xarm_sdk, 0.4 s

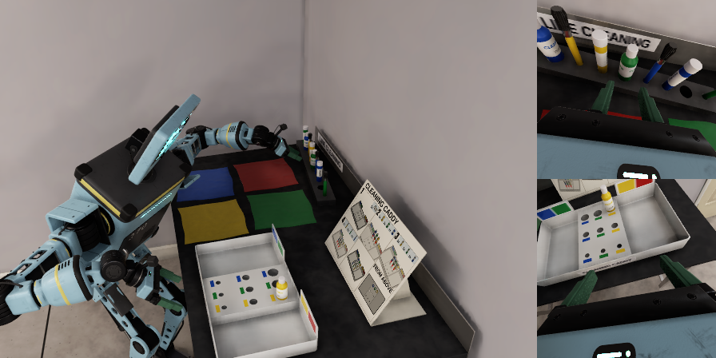R 467 -272 153, 61 48 -63, 62 -78 0, 110. L 381 728 100, 64 51 -58, 62 -78 0, 43. Base. Camera 1242 -1085 1216, -42 74 -53, 88 48 -2
right.set_servo_cartesian([467.4, -272.0, 153.4, 179.6, -50.6, 38.8])
right.set_gripper_position(850)
left.set_servo_cartesian([381.3, 727.5, 99.7, -179.6, -54.7, 38.0])
left.set_gripper_position(331)
base.move(0.0, 0.0, 0.0)

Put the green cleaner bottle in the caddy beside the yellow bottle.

right.set_servo_cartesian([467.5, -272.0, 153.2, 179.6, -50.6, 38.9])
left.set_servo_cartesian([404.5, 745.9, 77.9, -178.8, -54.7, 37.7])
base.move(-0.1, 0.1, 0.0)
